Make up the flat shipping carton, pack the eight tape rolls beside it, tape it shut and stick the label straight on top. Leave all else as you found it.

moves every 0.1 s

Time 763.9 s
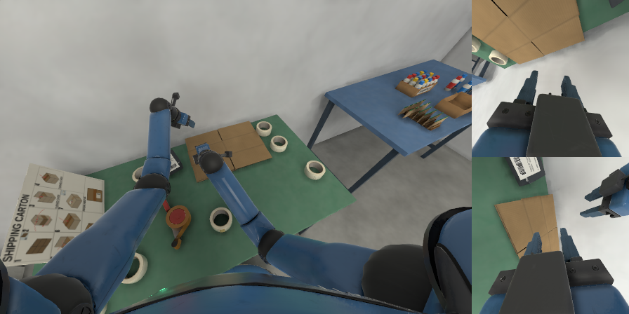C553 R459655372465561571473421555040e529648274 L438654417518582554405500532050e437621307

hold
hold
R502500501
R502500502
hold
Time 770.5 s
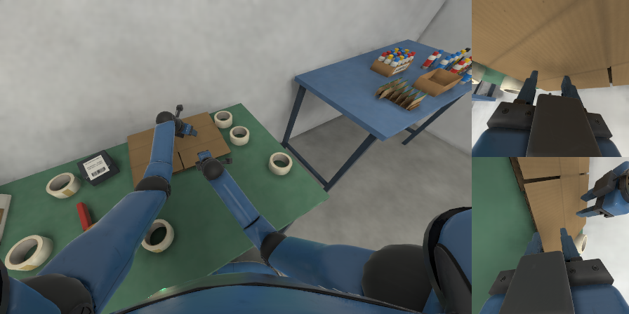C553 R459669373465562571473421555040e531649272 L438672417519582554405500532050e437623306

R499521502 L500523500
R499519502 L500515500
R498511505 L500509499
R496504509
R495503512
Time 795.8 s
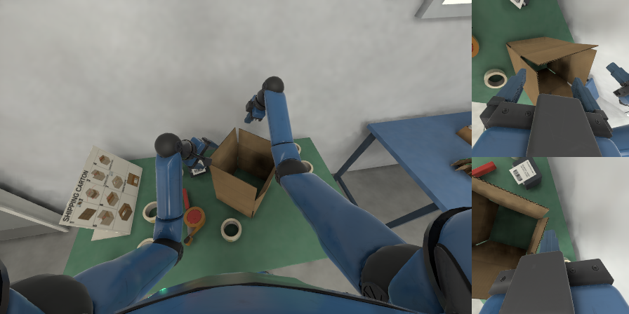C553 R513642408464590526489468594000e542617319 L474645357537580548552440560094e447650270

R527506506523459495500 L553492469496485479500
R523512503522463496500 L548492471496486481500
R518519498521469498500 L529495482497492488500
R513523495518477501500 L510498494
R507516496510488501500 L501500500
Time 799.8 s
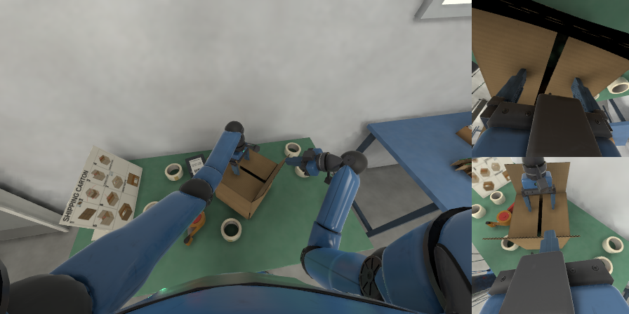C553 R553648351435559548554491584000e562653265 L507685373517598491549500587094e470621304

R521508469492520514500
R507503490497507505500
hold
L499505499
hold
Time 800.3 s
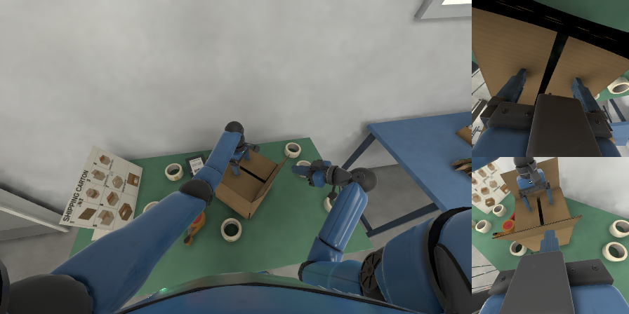C553 R557649346436556553564500577000e559655255 L507685373517598491549500587094e470622303

hold
R501500501
hold
hold
hold
R495518494500502500500
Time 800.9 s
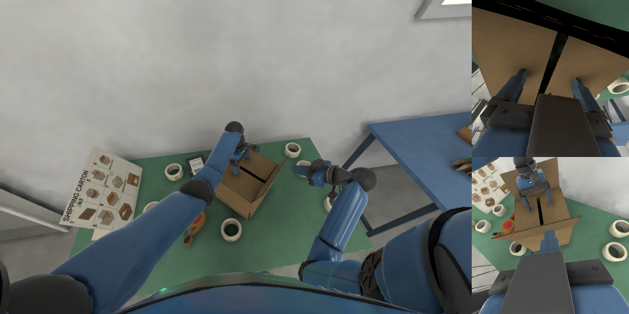C553 R557649346436556553564500577000e559655255 L507685373517598491549500587094e470622304

R491536487500504500500
R489542483500505500500
R486538486500505500500
R475521503
R465502520
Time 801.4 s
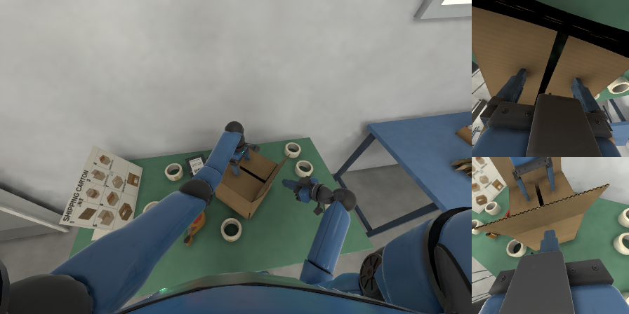C553 R548667342440556557569500572000e550656239 L507685373517598491549499587094e470622304

R468492523
R475490520
R477492518499500499500
R476496517497500497500
R476502516496500496500
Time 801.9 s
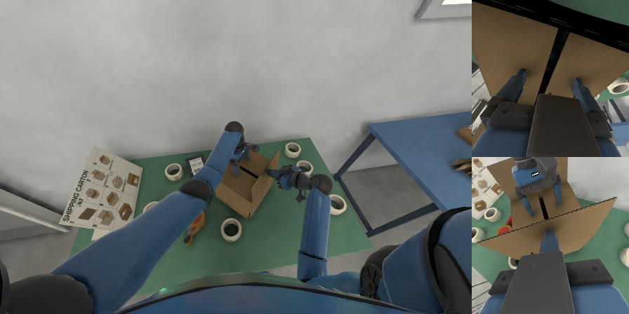C553 R533664352442559556569500572000e553656245 L506685373516598491549500587094e470622304

R477508516496500497500
R479512515496500497500
R481514514497500496500
R484516511497500496500
R486518510496500497500
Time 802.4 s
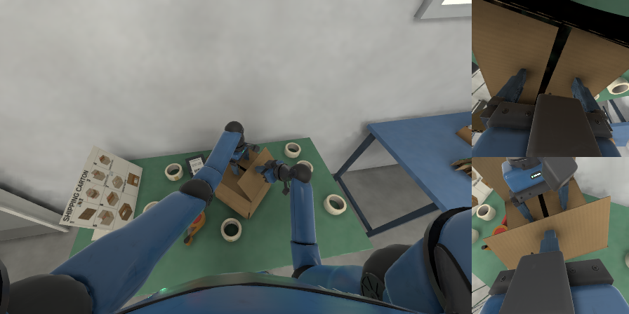C553 R523670359446566552569500572000e553656253 L506685373516598491549500587094e470622304

R488521508496500497500
R490523507496500497500 L501500498
R493524505496500497500 L501479498
R495523503497500497500 L499457499499500498480
R498516501 L485446506500497490500
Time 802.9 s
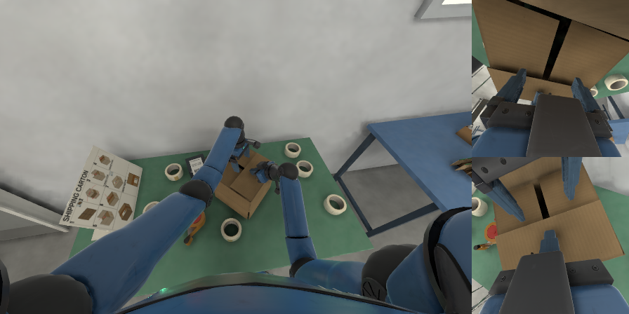C553 R518682362451574547569500572000e552655257 L506676373517598491549499587094e469622303

L470445512501494481500
L462449515501491477500
L461454517499488478500
L461464516495485482500
L462475515492482486500
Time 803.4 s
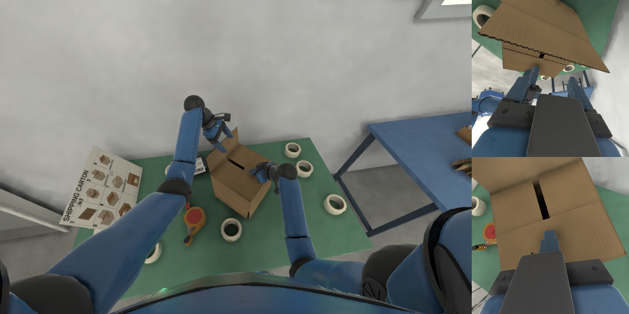C553 R518682363451573547569499572000e553655257 L488649380552585498528485595074e452624306

L460486516490479488500
L456495517490478488500
L450508518492477488500
L449521518494478489500
L469535511497487494500
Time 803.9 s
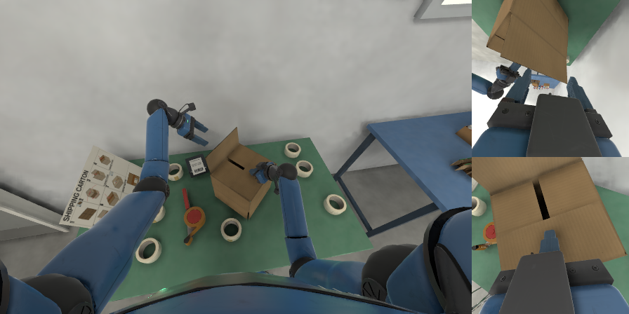C553 R518682363451573547569500572000e552655257 L465648388568573509489498599074e434623306

L495541501499496498500
L521527487
L536507477
L536497476
L530497480
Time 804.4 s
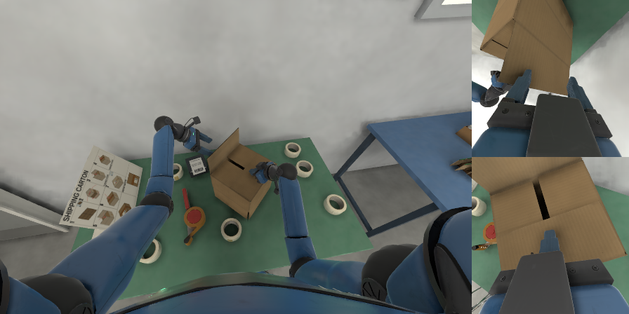C553 R518682363451573547569500572000e552655257 L471660382569571513481500598074e439633297

L528501482500500500500
L527506482
L527510483
L526514484
L523517485
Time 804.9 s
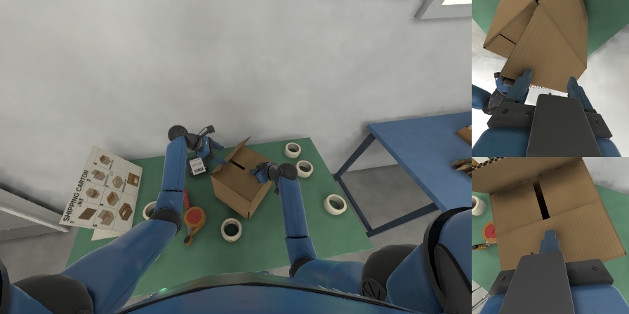C553 R518682362452574547570499572000e553655257 L486664372569571514481499598074e446641287

L520519487
L517522490
L514525492
L512528493
L512528492500500498500
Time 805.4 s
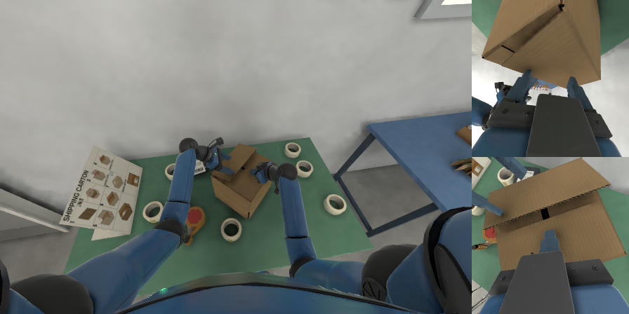C553 R518682363452574547570499572000e552655257 L493674368569571514481500598074e448645281

L522519478501500491500
R501503499 L532510466502500485500
R510487493 L522508475502500489500
R520468486 L508510491
R529461482 L501508499
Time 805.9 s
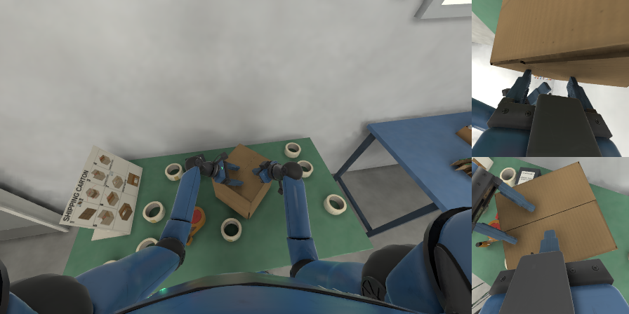C553 R522675359452574547569500572000e553656256 L504681357580558516481499598074e449650268

R531468480
R520482487 L499508500
R507495496
hold
hold
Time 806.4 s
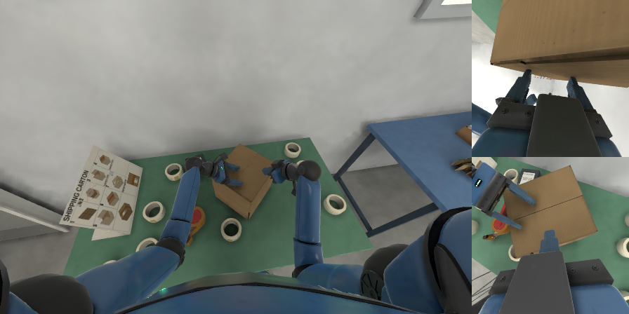C553 R531666354452574547569500572000e554656254 L504681357580558516481500598074e449650269

R500500501
hold
L500502500
L500490500
L500479501
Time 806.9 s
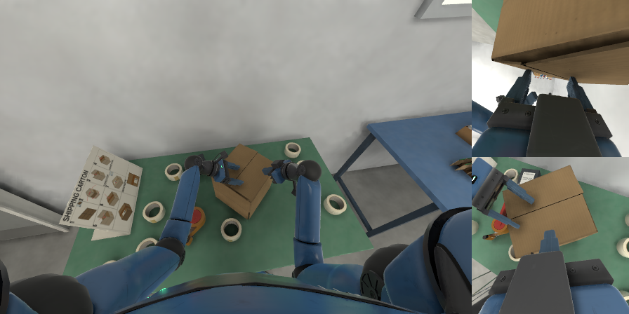C553 R531666353452574547569500572000e554656253 L504678356580558515481500598074e449650268

L499474501
R489494497503495497500 L499465500
R468485493508487491500 L500451500
R453479490511482487500 L484455495500499504500
R448477490512480487500 L455479487501496512500
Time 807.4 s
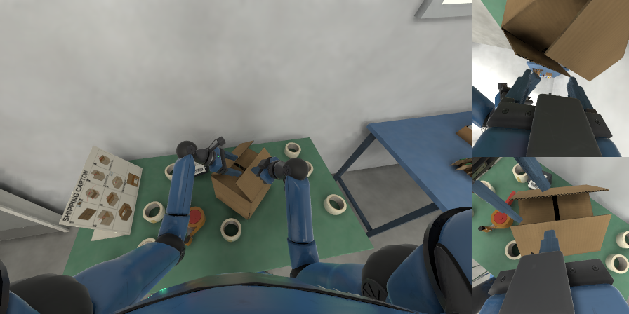C553 R515659350453575546552481583000e552656254 L498657354576563517479498598074e448649271

R460482492509485490500 L451497485501495513500
R481492495504493495500 L474501492500497507500
hold
R503500501500500501500 L501501501
R503501501
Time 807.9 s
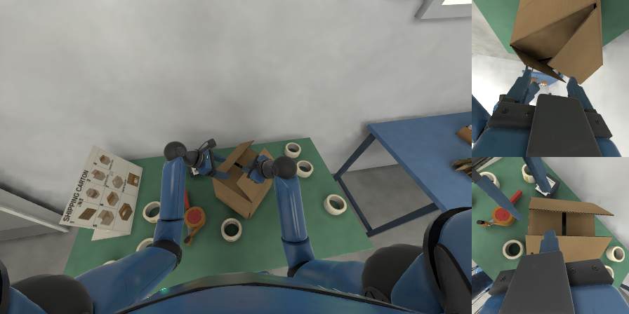C553 R508656349453575546542473587000e551655256 L489657351569570520476496597074e447651267

hold
hold
R498499499
R497499499 L497500500
hold
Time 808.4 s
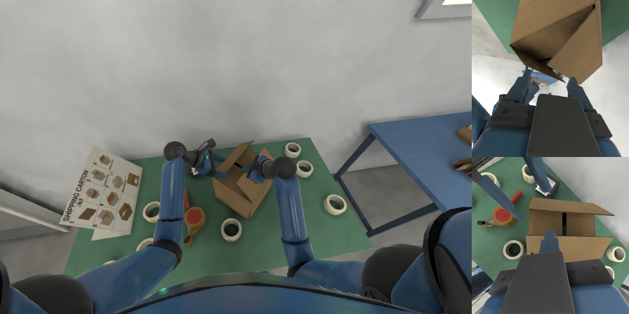C553 R508656349453575546542473587000e551655256 L488657351569570520476496597074e447651268

hold
R501500500
hold
hold
B498505509
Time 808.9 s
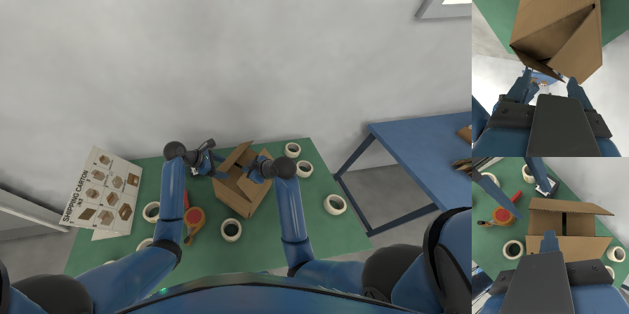C553 R508656348453575546542473587000e551655256 L488658351569570520476496597074e446651268

B493513525
B488522540
B486527549
R493498496 B487526548
B489520538
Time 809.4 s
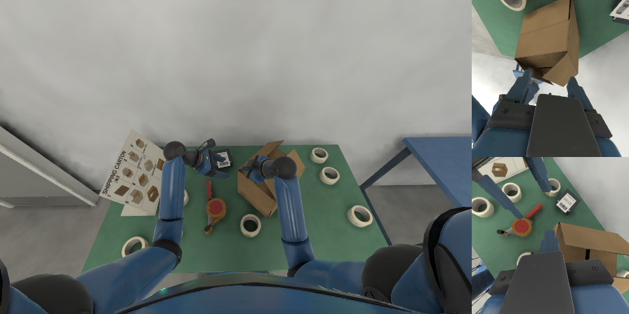C553 R509656349453575546542473587000e555655257 L489657352569569520476496597074e451651270

L503500500 B494511521
hold
hold
hold
hold
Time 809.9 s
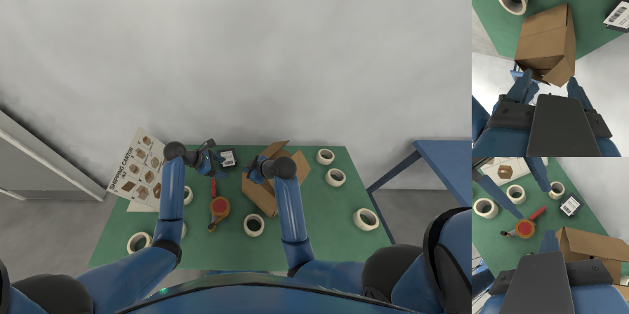C553 R507656348452575546542474587000e548655255 L487658351568570520476496597074e443650266

hold
hold
hold
hold
hold
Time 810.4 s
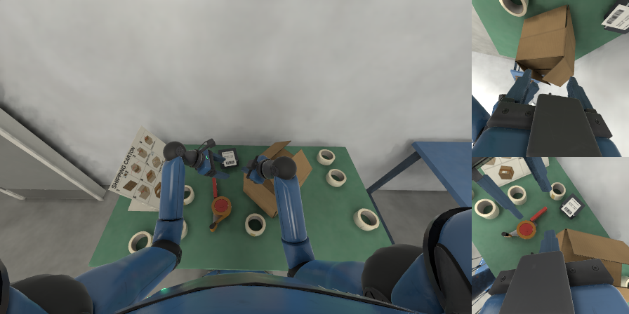C553 R508656348453575546542473587000e551655256 L488657352569570520476496597074e447651268

B500500500
R500503500e500503500 L500503500e500503500
R497509499e500510500 L497509499e500510500
R497517499e500517500 L497517499e500517500
R499523499e500521498 L499523500e500521499
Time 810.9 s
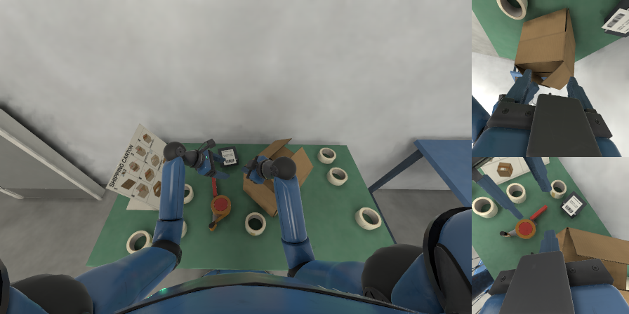C553 R508657348453575546542473587000e552654256 L488658352569570520476496597074e447649268

R501526500e501521497 L501526500e500522498
R502523501e500521499 L502523500e500521499
R501520500e500520500 L501520500e500520500
R500519500e500520500 L500519500e500520500
R499516499e500520502 L499516500e500519501
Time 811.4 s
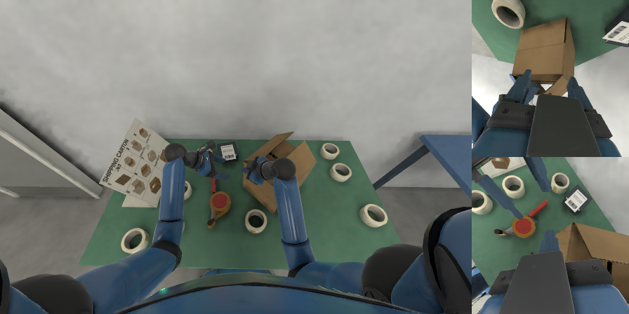C553 R508658348453575546542473587000e551654255 L488659351569570520476496597074e446650267

R499510499e499517504 L499510499e500517503
R500503500
hold
hold
hold
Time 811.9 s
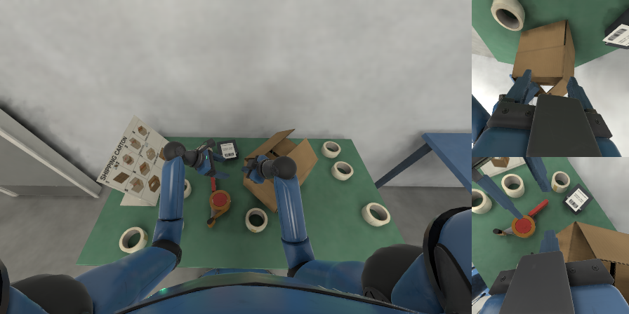C553 R508656348453575546542473587000e551655256 L488657351569570520476496597074e446651267

hold
R479520503506487485540 L489484525507489500500
R459538506511474471540 L476468548513479501500
R454541508512468468540 L461467550514479503500
R459538509511465469540 L448475541513483506500
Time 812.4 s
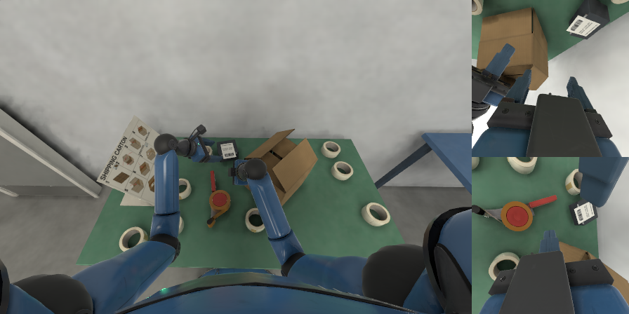C553 R494669351465583543501454589000e546655260 L478647367560566545455482587074e445649272

R464536509508462471540 L439484521511490511500
R468533509506460473540 L436491499509497515500
R471531509505459474536 L442500475503502515500
R474531509504458475500 L453510456497504513500
R476530509502458477500 L472519445492501507500
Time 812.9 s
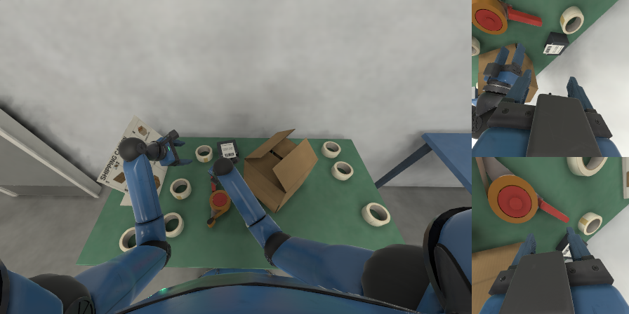C553 R476689356483593533416469545064e534650273 L446646359540574554458463583074e438650268

R478530509501457477500 L492525440488496501500
R484529506500457478500 L514530443486491494500
R490526504499460480500 L528530451485487490500
R496516502499475488500 L521519470490490493500
R499505500500491497500 L508506490
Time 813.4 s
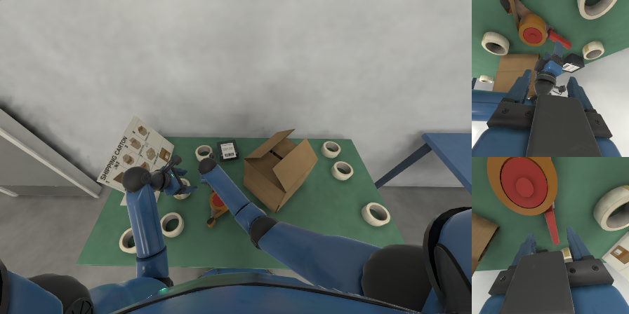C553 R469702359496597525401500484064e523642283 L453658336540580545442485580074e444656245

hold
hold
hold
hold
R501499500 L501500499
R502499500 L502500499
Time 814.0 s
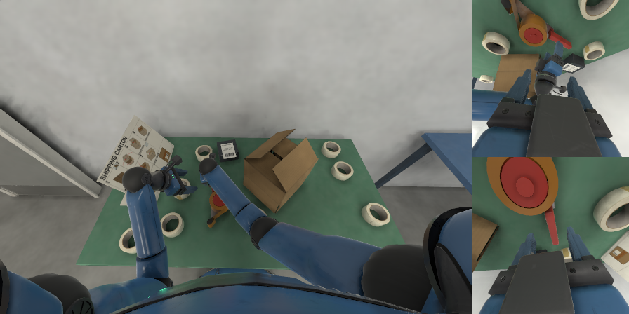C553 R469702359496597526401500484064e523643282 L453658336540580544442485580074e444656245

L502500500
hold
hold
hold
R499519500
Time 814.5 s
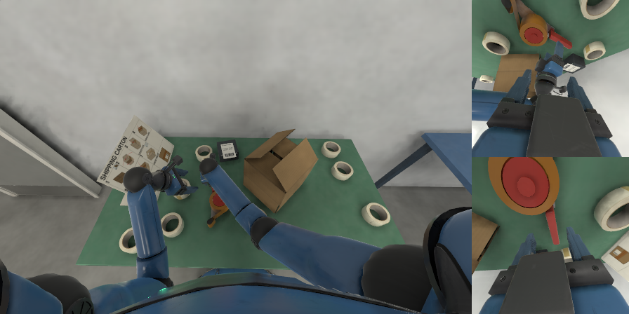C553 R470703359495597526401500484064e523643282 L453658336540580544442485580074e444656245

R498538501
R498544501500499500500
R498540501
R499530500
R499517500
